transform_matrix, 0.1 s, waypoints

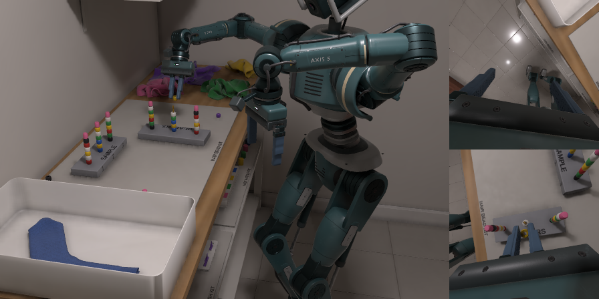R 413 -367 169, 30 41 -86, 81 -58 1, 16. L 428 311 278, 0 0 -100, 0 -100 0, 110. Base. Camera 942 1214 805, -37 -81 -46, -91 41 1
right matrix: 0.500 0.811 0.303 0.413 0.703 -0.585 0.405 -0.367 0.506 0.011 -0.862 0.169; gripper: 0.016
left matrix: 1.000 0.000 0.000 0.428 0.000 -1.000 0.000 0.311 0.000 0.000 -1.000 0.278; gripper: 0.110
base: 0.000 0.000 0.000

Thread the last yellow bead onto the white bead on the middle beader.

right matrix: 0.500 0.811 0.304 0.427 0.703 -0.585 0.405 -0.348 0.506 0.011 -0.863 0.164; gripper: 0.007
